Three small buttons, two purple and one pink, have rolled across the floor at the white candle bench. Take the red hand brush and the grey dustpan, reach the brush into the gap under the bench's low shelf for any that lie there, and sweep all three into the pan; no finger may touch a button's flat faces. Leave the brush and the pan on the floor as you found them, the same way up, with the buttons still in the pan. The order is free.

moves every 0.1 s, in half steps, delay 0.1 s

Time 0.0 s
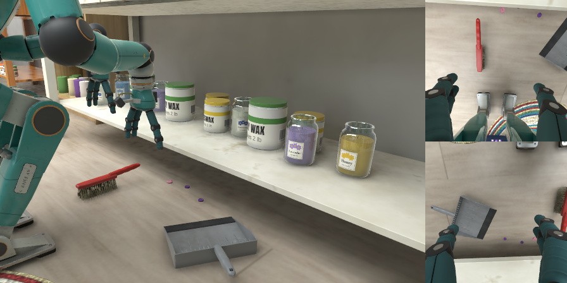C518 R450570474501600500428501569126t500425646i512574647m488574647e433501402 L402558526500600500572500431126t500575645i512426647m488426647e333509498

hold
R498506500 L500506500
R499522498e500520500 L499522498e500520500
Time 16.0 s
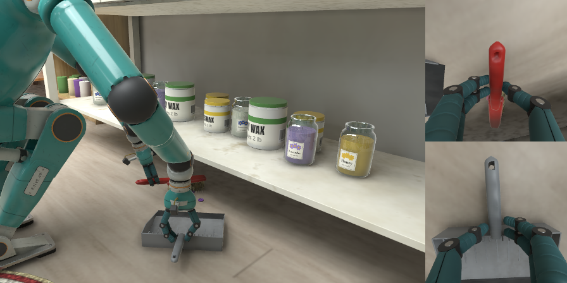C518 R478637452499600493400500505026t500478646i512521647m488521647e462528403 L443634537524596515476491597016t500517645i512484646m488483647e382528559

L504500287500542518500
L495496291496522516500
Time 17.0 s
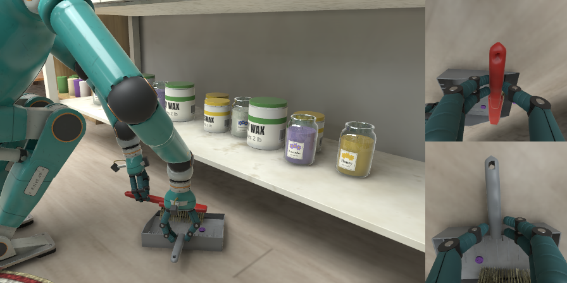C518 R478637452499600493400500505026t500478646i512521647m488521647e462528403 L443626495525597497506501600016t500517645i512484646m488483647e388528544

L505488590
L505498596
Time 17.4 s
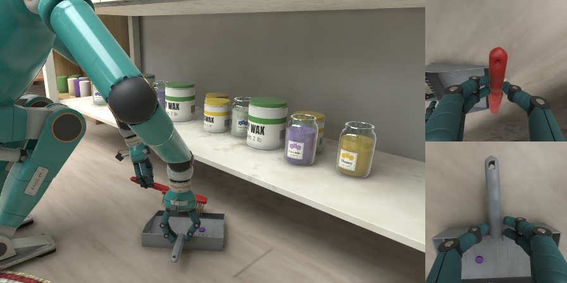C518 R478637452499600493400500505026t500478646i512521647m488521646e462528403 L444623513529596496506502600016t500517645i512484646m488483647e385524559

L505502598
L505502590
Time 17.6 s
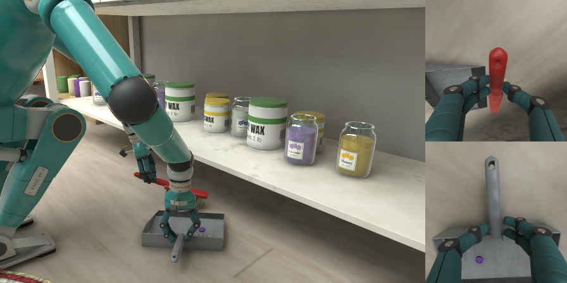C518 R478637452499600493400500505026t500478646i512521647m488521646e462528403 L445623523529596497506502600016t500517645i512484646m488483647e382522565

Rm500500501 L503500554e494486523
hold
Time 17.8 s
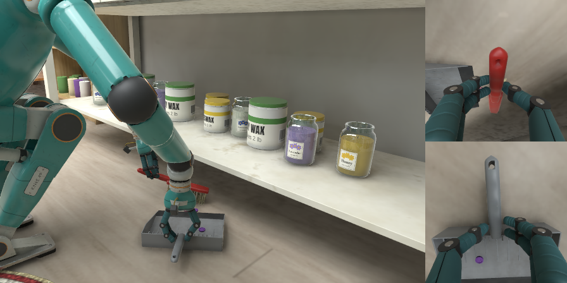C518 R478637452499600493400500505026t500478646i512521647m488521646e462528403 L445624533529596497506502600016t500517645i512484646m488483647e381521569

hold
hold
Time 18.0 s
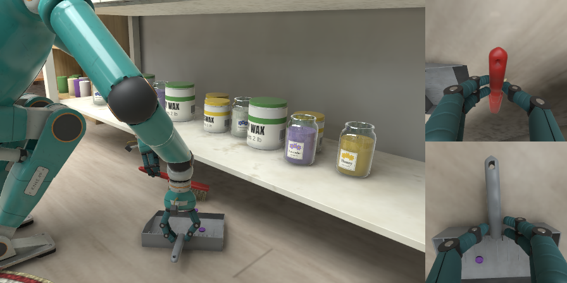C518 R478637452499600493400500505026t500478646i512521647m488521647e462528403 L445624535529596497506502600016t500517645i512484646m488483647e381520570

L501520496500494508500
L504538491498490516500
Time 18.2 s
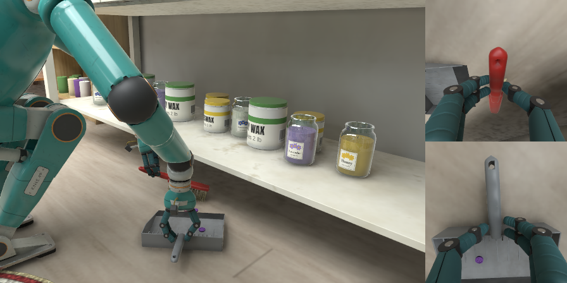C518 R478637452499600493400500505026t500478646i512521647m488521647e462528403 L445624535529596497506502600016t500517645i512484646m488483647e381520570

L505544487500490518500
L505542489500490518500
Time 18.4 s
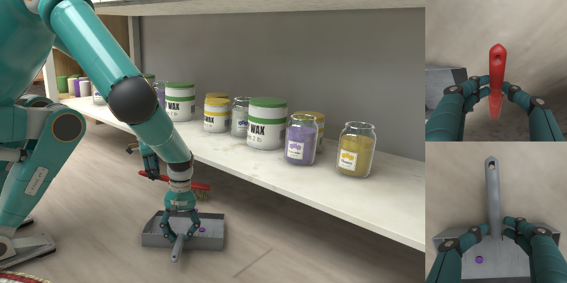C518 R478637452499600493400500505026t500478646i512521647m488521647e462528403 L446629534522598497502503600016t500517645i512484647m488484646e384524561

Rm500500499 L500528490499494512500
L499510485501506504500
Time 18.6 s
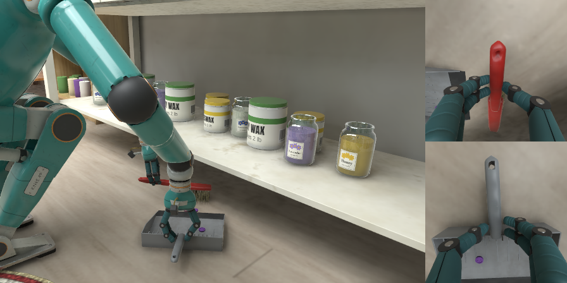C518 R478637452499600493400500505026t500478646i512521647m488521647e462528403 L446632533517599498499503600016t500517645i512484647m488484646e384525557

L504502441501536502500
L507500385500562502500
